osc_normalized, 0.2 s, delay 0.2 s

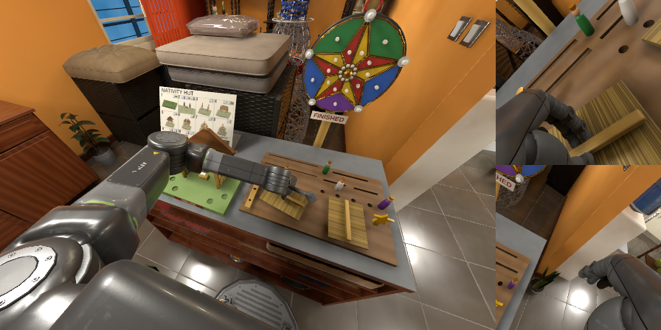R 382 -398 461, 0 0 -100, 98 -17 0, 96, tips 15 -12 123, 21 106 124, 4 106 125, -13 107 122, -28 104 102. L 466 12 45, -1 0 -100, -97 23 1, 9, tips 15 -33 124, 24 -57 125, 6 -57 125, -10 -40 64, -21 -39 58. Base. Head 20 46. Camera 73 25 608, 64 24 -73, 34 -94 -1

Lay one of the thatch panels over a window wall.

[0.002, 0.000, -0.001, 0.000, 0.000, 0.000, -1.00, 0.000, 0.000, 0.000, 0.000, 0.000, 0.000, 0.000, 0.000, 0.000, 0.000, 0.000, 0.000, 0.000, 0.000, 0.000, 0.001, -0.004, 0.185, 0.000, 0.000, 0.000, 1.00, 0.000, 0.000, 0.000, 0.000, 0.000, 0.000, 0.000, 0.000, 0.000, 0.000, 0.000, -0.010, -0.002, 0.001, -0.011, 0.000, 0.000, 0.000, 0.000, 0.000]
